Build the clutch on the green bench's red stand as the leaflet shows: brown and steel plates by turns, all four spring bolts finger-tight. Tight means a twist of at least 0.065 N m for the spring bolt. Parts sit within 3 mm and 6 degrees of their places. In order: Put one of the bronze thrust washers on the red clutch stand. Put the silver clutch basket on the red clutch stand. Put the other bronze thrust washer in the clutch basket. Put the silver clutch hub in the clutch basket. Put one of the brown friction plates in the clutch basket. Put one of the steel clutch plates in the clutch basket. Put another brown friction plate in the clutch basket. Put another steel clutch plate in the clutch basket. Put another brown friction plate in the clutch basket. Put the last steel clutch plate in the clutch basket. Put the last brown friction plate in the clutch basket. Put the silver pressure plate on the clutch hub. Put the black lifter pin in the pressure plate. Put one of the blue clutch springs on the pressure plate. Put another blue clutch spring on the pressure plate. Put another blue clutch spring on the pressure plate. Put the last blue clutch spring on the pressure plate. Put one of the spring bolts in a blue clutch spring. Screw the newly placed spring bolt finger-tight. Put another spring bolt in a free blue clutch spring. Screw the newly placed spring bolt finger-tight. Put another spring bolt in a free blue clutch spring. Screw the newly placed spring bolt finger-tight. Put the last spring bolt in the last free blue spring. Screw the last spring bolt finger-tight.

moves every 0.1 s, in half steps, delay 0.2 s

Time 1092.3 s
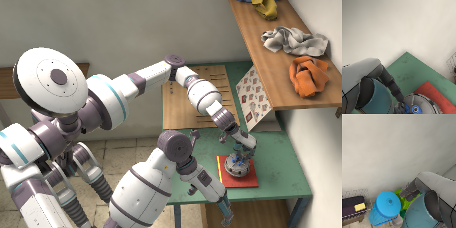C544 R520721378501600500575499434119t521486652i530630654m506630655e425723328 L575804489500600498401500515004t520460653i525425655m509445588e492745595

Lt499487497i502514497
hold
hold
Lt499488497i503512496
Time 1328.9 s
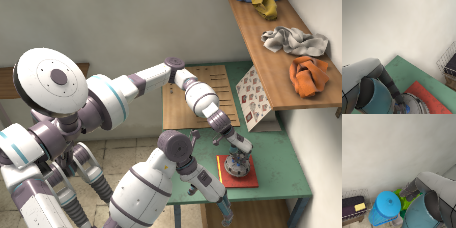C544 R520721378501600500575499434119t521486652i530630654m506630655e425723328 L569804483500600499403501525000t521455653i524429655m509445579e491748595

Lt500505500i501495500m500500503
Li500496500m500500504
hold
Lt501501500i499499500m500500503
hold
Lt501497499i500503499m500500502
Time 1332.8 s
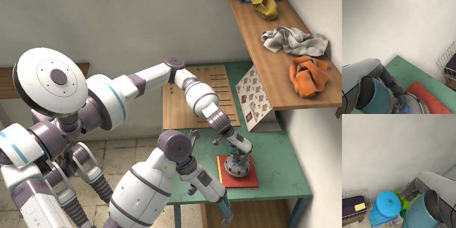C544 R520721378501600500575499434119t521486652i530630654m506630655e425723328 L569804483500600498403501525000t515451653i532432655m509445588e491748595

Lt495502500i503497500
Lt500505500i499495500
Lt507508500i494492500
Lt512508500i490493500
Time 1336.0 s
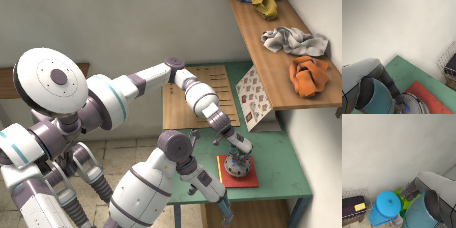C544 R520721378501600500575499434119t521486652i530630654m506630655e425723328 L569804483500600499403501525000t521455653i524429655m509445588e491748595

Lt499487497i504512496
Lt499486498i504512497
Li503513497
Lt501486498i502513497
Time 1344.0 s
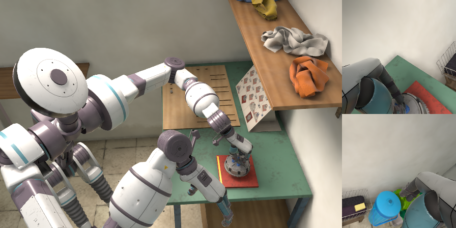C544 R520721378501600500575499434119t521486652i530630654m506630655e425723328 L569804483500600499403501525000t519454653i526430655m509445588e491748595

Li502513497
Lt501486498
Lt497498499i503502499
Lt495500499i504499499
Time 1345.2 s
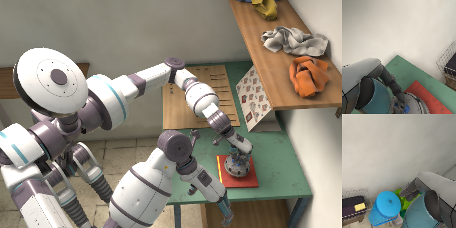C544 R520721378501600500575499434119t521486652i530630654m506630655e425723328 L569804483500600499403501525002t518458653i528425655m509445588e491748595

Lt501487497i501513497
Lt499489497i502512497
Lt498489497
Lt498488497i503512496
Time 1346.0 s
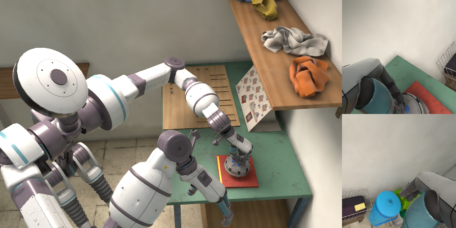C544 R520721378501600500575499434119t521486652i530630654m506630655e425723328 L569804483500600499403501525000t519454653i527430655m509445588e491748595

Lt500486497
hold
Lt495499500i503501500
Lt494501500i505499500
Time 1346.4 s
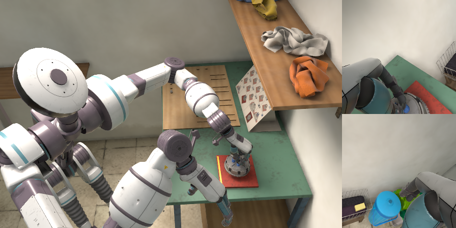C544 R520721378501600500575499434119t521486652i530630654m506630655e425723328 L569804483500600499403501525000t514451653i532433655m509445588e491748595

Lt496503500i504497500
Lt502506500i499494500
Lt508508500i492492500
Lt512508500i488493500
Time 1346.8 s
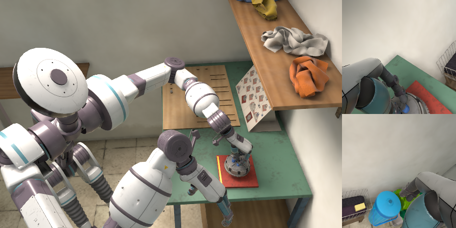C544 R520721378501600500575499434119t521486652i530630654m506630655e425723328 L569804483500600499403501525000t508451653i536433655m509445588e491748595

Lt511504500i491497500
Lt507498499i496504499
Lt504490498i500510498
Lt502487497i501514497
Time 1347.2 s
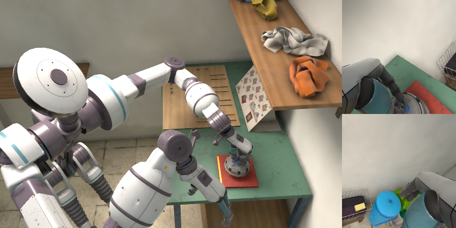C544 R520721378501600500575499434119t521486652i530630654m506630655e425723328 L569804483500600499403501525003t520458653i525425655m509445588e491748595

Lt499489497
Lt498489497i502512497
hold
Lt498488497i503512496
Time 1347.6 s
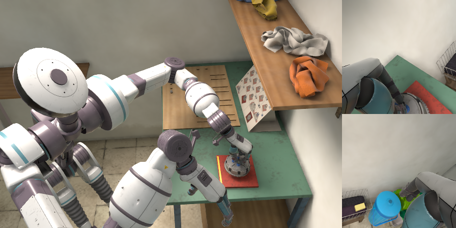C544 R520721378501600500575499434119t521486652i530630654m506630655e425723328 L569804483500600499403501525000t522455653i524429655m509445588e491748595

Lt498487497i504512496
Lt498486497i504512496
Li504512497
Lt500486498i502513497
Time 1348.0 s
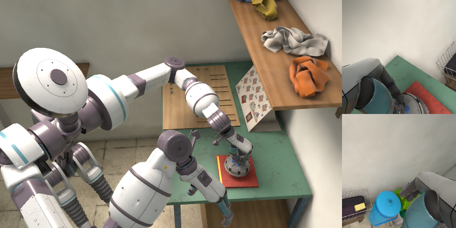C544 R520721378501600500575499434119t521486652i530630654m506630655e425723328 L569804483500600499403501525000t518454653i526430655m509445588e491748595

Lt502487498
Lt496498500i502502499
Lt495501499i505499499
hold
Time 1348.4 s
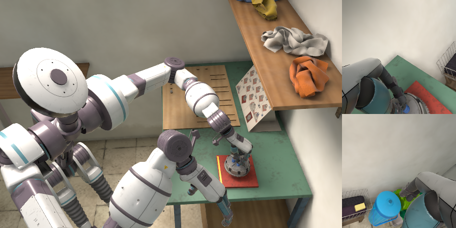C544 R520721378501600500575499434119t521486652i530630654m506630655e425723328 L569804483500600498403501525000t513450653i532433656m509445588e491748595

Lt500505500i501496500
Lt506508500i495493500
Lt511508500i490492500
Lt511506500i489494500
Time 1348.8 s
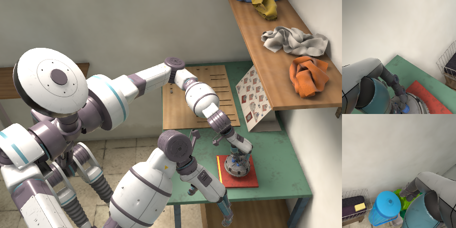C544 R520721378501600500575499434119t521486652i530630654m506630655e425723328 L569804483500600499403501525000t509451652i536432655m509445588e491748595

Lt508501500i493501500
Lt504493499i498508499
Lt502487498i501513498
Lt499488498i502513497
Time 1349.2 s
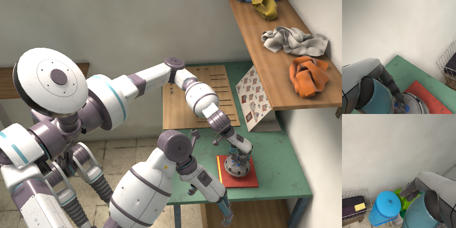C544 R520721378501600500575499434119t521486652i530630654m506630655e425723328 L569804483500600499403501525004t521459653i524424655m509445588e491748595

Lt499489497
Lt498489497i502512496
Lt499488497i503512496
Lt499488497i504512496
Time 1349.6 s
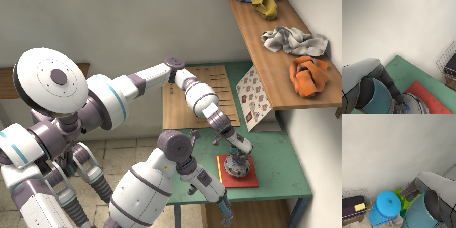C544 R520721378501600500575499434119t521486652i530630654m506630655e425723328 L569804483500600499403501525000t521455653i524429655m509445588e491748595

Lt499487497i504512496
Lt499486497i503513496
Li502513496
Lt501487497
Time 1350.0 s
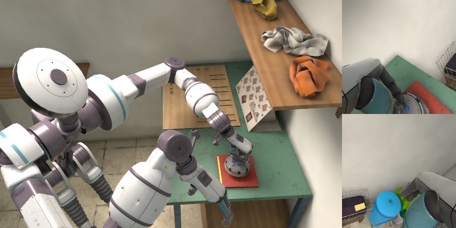C544 R520721378501600500575499434119t521486652i530630654m506630655e425723328 L569804483500600499403501525000t518453653i528430655m509445588e491748595

Lt496497500i503503500
Lt495499500i504501500
Lt494501500i505499500
Lt498503500i503497500
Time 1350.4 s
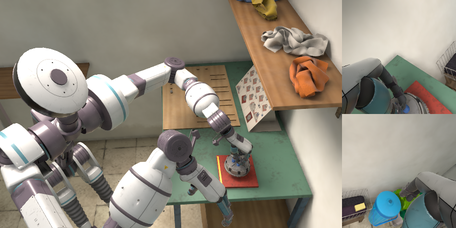C544 R520721378501600500575499434119t521486652i530630654m506630655e425723328 L569804483500600499403501525000t513451653i532433655m509445588e491748595

L500502500t503506500i497494500
Lt509508500i491493500e504488500
Lt512507500i488494500
Lt510504499i492498499
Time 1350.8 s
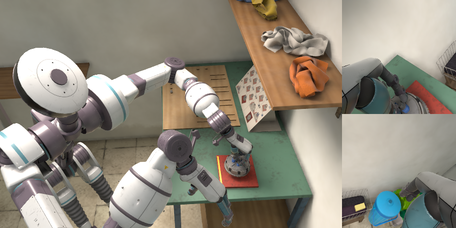C544 R520721378501600500575499434119t521486652i530630654m506630655e425723328 L569804483500600499403501525000t509453653i536430655m509445588e491748595

Lt506497499i497505499
Lt503490498i501511498
Lt502487497i502514497
Lt499488498
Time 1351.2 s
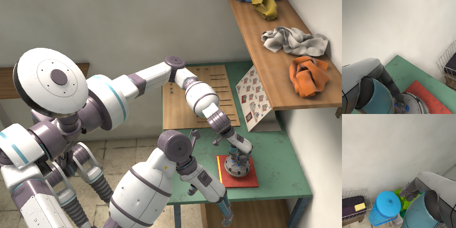C544 R520721378501600500575499434119t521486652i530630654m506630655e425724328 L569804483500600499403501525002t522458652i524426654m509445588e491747595

hold
Lt499489497
Li502511496
Lt500489496
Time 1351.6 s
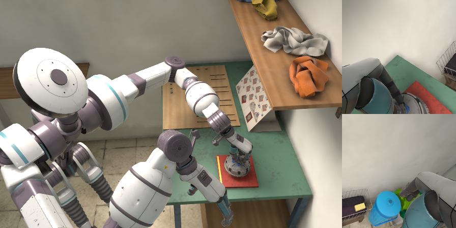C544 R520721378501600500575499434119t521486652i530630654m506630655e425723328 L569804483500600499403501525000t520455653i525429655m509445588e491747595

Li503512496
Lt500488497
Lt500488497
hold
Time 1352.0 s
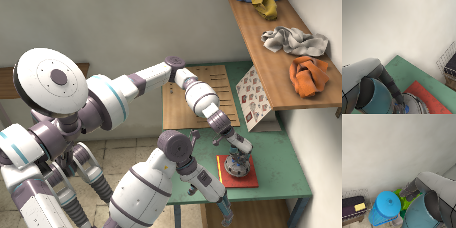C544 R520721378501600500575499434119t521486652i530630654m506630655e425724328 L569804483500600499403501525000t519454653i527430655m509445588e491747595

Lt498501500i502499500
Lt497504500i503496500
Lt497505500
Lt500504500i499496500
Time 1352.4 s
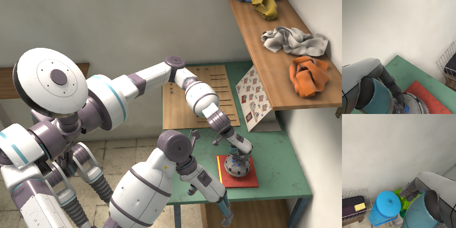C544 R520721378501600500575499434119t521486652i530630654m506630655e425724328 L569804483500600499403501525000t517454653i528430655m509445588e491747595

Lt504504500i496497500
Lt506504500i494498500
Lt506502500
Lt504498500i498504500
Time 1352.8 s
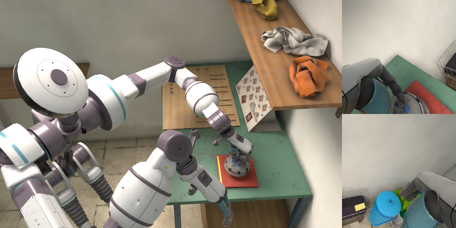C544 R520721378501600500575499434119t521486652i530630654m506630655e425724328 L569804483500600499403500525001t516457653i528425655m509445588e491747595

Lt502491498i500510498
Lt501487497i501514497
Lt499488498i502513497
hold
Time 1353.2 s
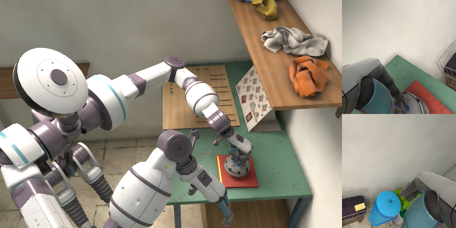C544 R520721378501600500575499434119t521486652i530630654m506630655e425723328 L569804483500600499403501525000t522457652i524427655m509445588e491747595

Lt499489497
hold
Li502512496
hold
Lt499489497
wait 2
Lt501501500i501500500
Lt500504500i501497500
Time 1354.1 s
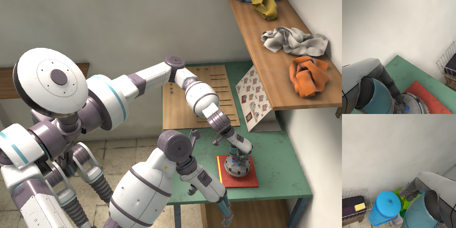C544 R520721378501600500575499434119t521486652i530630654m506630655e425724328 L569804483500600499403501525000t519455653i525429655m509445588e491747595

Lt500505500i501496500
hold
Lt501502500i499498500
Lt502502500
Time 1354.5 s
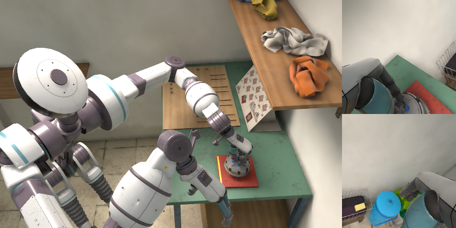C544 R520721378501600500575499434119t521486652i530630654m506630655e425724328 L569804483500600499403501525002t519458653i526426655m509445588e491747595

Lt503502500i498499499
Lt502499500i499502499
Lt501493499i500507499
Lt502487498i502512498
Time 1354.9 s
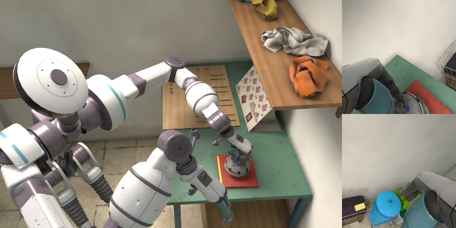C544 R520721378501600500575499434119t521486652i530630654m506630655e425724328 L569804483500600499403500525004t522460653i524425655m509445588e491747595

Lt501487497i502513497
Lt499489497i502512497
Lt499489497
hold
hold
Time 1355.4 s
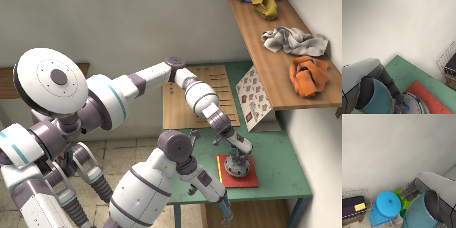C544 R520721378501600500575499434119t521486652i530630654m506630655e425723328 L569804483500600499403501525000t521455653i524429655m509445588e491747595

hold
hold
Lt500489497
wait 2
Lt502493498i501507498
Lt501501499i500500499
Lt500505500i500496500
hold
Li500497500
hold
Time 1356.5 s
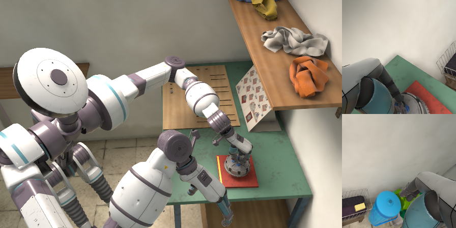C544 R520721378501600500575499434119t521486652i530630654m506630655e425724328 L569804483500600499403501525002t521458653i524426655m509445588e491747595

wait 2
Lm500500502
Li499499500m500500503
Lm500501505
L500500500500492500500m500500503
L500498500500478500500m500500502
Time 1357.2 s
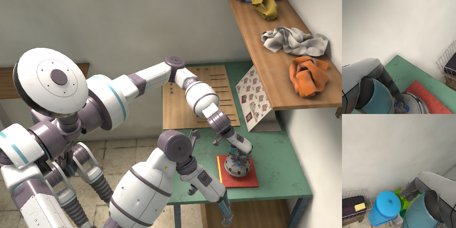C544 R520721378501600500575499434119t521486652i530630654m506630655e425723328 L569804483500600499403500525005t521460653i524424655m509445590e491747595

L500498500500466500500
L500500500500460500500
L500500500502462501500
L501498498502468501500
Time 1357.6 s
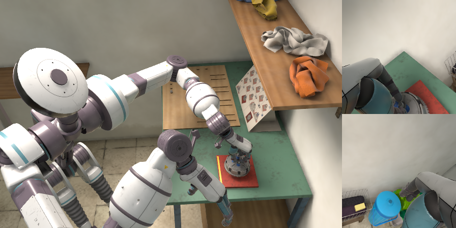C544 R520721378501600500575499434119t521486652i530630654m506630655e425723328 L569804483500600498400500508005t521460653i524423655m509445593e494745593

L502498501502474501500e531464480
L501500503500474500500e514516482
L499500502500470500500e507560479
L497502501502470501500
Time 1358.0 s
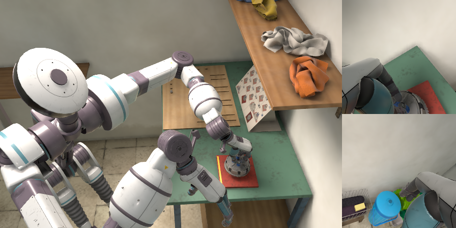C544 R520721378501600500575499434119t521486652i530630654m506630655e425723328 L569804483500600499401500486005t521460653i524423655m509445593e502736589

L500500500502480501500
L501500498
hold
Lt500499500i500501500
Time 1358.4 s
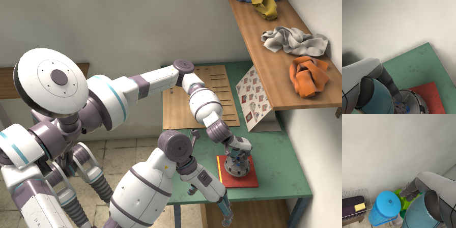C544 R520721378501600500575499434119t521486652i530630654m506630655e425724328 L569804484500600498405499469004t521460653i524424655m509445593e503746585

Lt500495500i500504500
hold
Lt500495500i500504500
Lt500501500i500505500
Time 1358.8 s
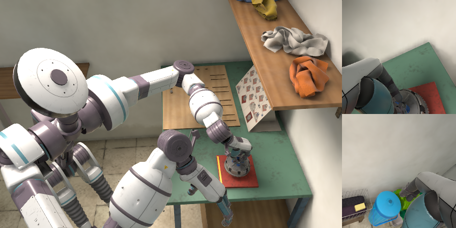C544 R520721378501600500575499434119t521486652i530630654m506630655e425724328 L569804484500600499405500469001t521458653i524426655m509445593e503747585

Lt500499500i500501500
Lt502488496i502511496m500500498
Lt503475491i504521491m500501496
Lt504468487i505528487
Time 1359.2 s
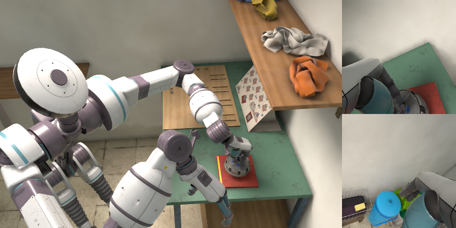C544 R520721378501600500575499434119t521486652i530630654m506630655e425724328 L569804483500600499405500469000t521457654i524428655m509445593e503747585

Li505527487m500500496
Li504527487m500500496
Lt507471488m500500496
Lm500500496
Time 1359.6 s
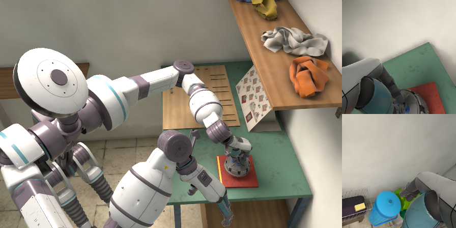C544 R520721378501600500575499434119t521486652i530630654m506630655e425724328 L569804483500600499405500470000t519453652i526431654m509446588e503747585

hold
Lt508471488m500500496
hold
Lt509471488m500500497
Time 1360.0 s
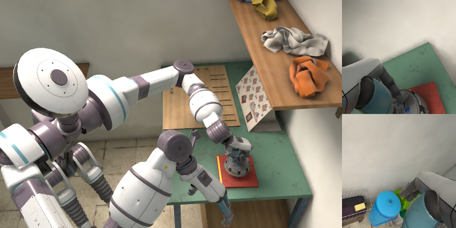C544 R520721378501600500575499434119t521486652i530630654m506630655e425724328 L569804483500600499405500469000t518453652i526431654m509446583e503747585

Lm500499498
hold
hold
hold
Lt510470488m500499499
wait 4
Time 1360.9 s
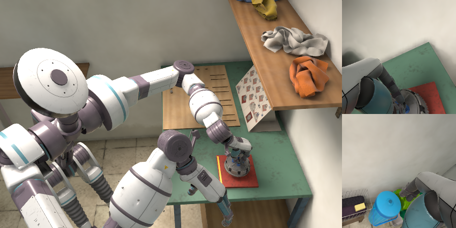C544 R520721378501600500575499434119t521486652i530630654m506630655e425724328 L569804483500600499405500470000t519453653i527431654m509444579e503747585

Lt511470487
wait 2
L502500501500510500500
L502500501500520500500
L502500501500526500500
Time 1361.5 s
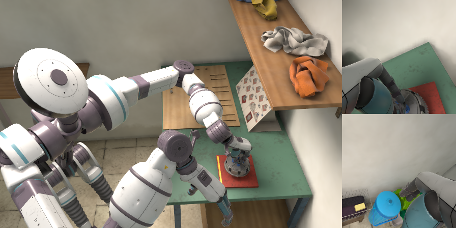C544 R520721378501600500575499434119t521486652i530630654m506630655e425724328 L569804483500600499405500470000t520453653i527431654m509444579e503747585

L500500500500526500500
L501500498498526499500
L501500498498524499500
L500500500500516500500
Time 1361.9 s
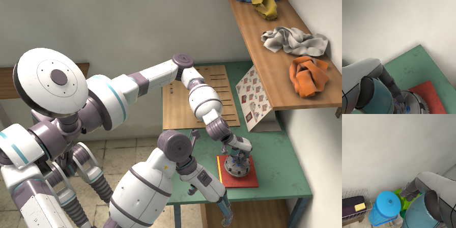C544 R520721378501600500575499434119t521486652i530630654m506630655e425724328 L569804484500600500401500485000t522454653i527431654m509444579e502738588

hold
hold
hold
Lt509470487i503527488
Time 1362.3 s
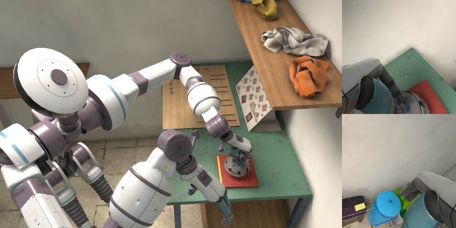C544 R520721378501600500575499434119t521486652i530630654m506630655e425724328 L569804484500600499400500497000t522454653i526431654m509444579e499739591

L500500500497502501500
L501500498497512501500
L501500498500522500500
L502500501500528500500e477516513
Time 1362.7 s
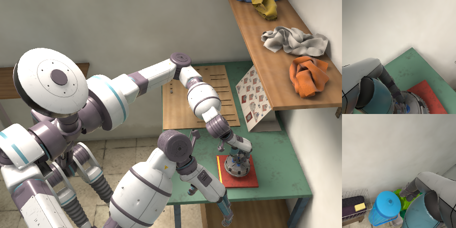C544 R520721378501600500575499434119t521486652i530630654m506630655e425724328 L569804483500600499400500497000t522453653i526430655m509444579e499740591

L502500501500528500500
L500500500500528500500
L501500498500528500500
L501500498498528499500
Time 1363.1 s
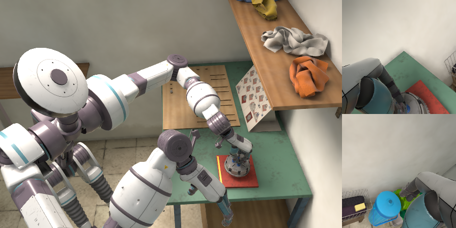C544 R520721378501600500575499434119t521486652i530630654m506630655e425723328 L569804483500600499401500515000t524454653i525430655m509444579e494743594

L501500498498526499500
L500500500500518500500
hold
hold
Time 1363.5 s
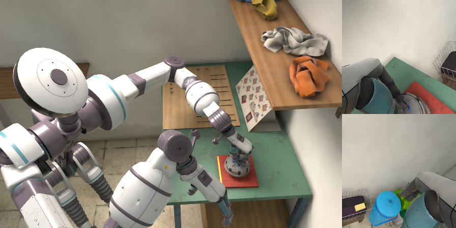C544 R520721378501600500575499434119t521486652i530630654m506630655e425724328 L570804483500600499406501533000t526453653i525430655m509444579e490747596

Lt504471488i505528487
L501500498498502499500
L501502498498510499500
L501502498500516500500t503471487
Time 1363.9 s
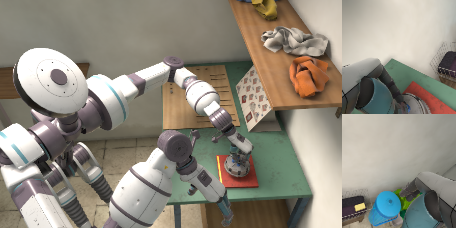C544 R520721378501600500575499434119t521486652i530630654m506630655e425723328 L569804483500600499407500537000t526453653i524430655m509444579e490747596

L501500498500514500500
hold
Lt502472488
hold
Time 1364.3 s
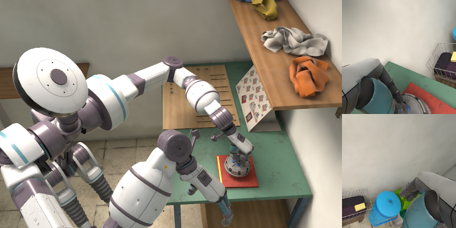C544 R520721378501600500575499434119t521486652i530630654m506630655e425723328 L570804483501600499410501544000t526453653i524430655m509444578e489748596

Lt501478492i504522491
Lt500493498i501508498
Lt501500500i500499500
Lt501500500
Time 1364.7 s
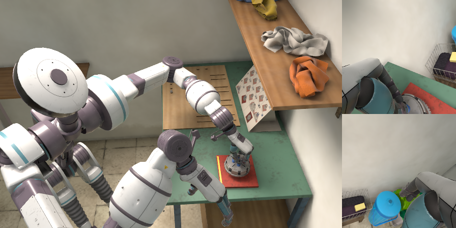C544 R520721378501600500575499434119t521486652i530630654m506630655e425723328 L570804483501600499411501545000t526453653i524429655m509444578e489748597

Lt501500499
Lt500500499i500500499
Lt500502499i499497499
Lt500502500i499496500
